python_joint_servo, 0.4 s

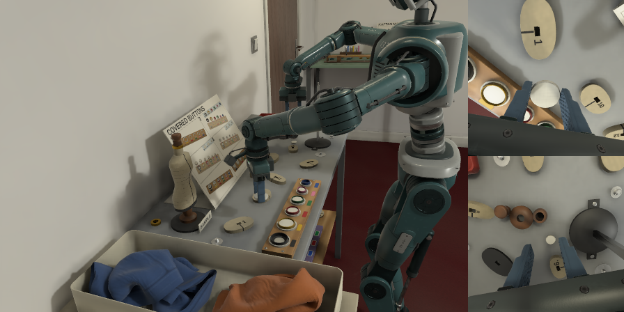R joints 97 46 -116 96 -91 73 -50, 484 -263 122, 1 -10 -100, -99 -16 0, 38. L joints 85 68 -106 101 -96 70 -114, 426 365 82, 0 0 -100, 53 -85 0, 41. Torso joints 479. Base. Camera 66 1317 661, 38 -83 -40, -92 -38 -8
right.servo_j([1.698, 0.799, -2.020, 1.667, -1.592, 1.270, -0.867])
right.gripper.move(0.038)
left.servo_j([1.478, 1.180, -1.853, 1.760, -1.675, 1.219, -1.983])
left.gripper.move(0.041)
torso.move(0.479)
base.move(0.000, 0.000, 0.000)

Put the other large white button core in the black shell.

right.servo_j([1.609, 0.695, -2.029, 1.600, -1.616, 1.256, -0.464])
left.servo_j([1.454, 1.446, -1.846, 1.829, -1.689, 1.203, -1.989])
left.gripper.move(0.031)
